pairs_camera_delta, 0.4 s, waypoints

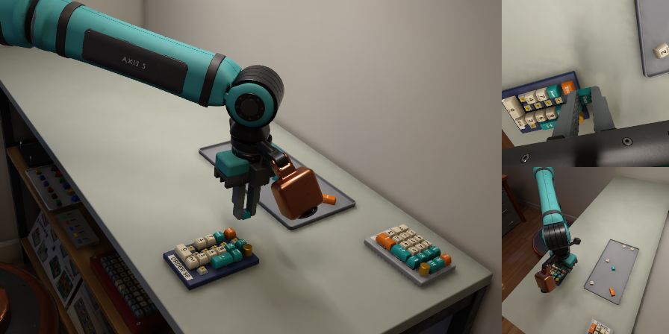R -11 77 1029, -8 86 51, 85 -21 48, 17. Camera 658, 8 -86 -51

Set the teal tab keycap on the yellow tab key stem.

position x=-14 y=+22 z=-20 rotation rx=-0.1 ry=-2.3 rz=-1.4 grip=-17
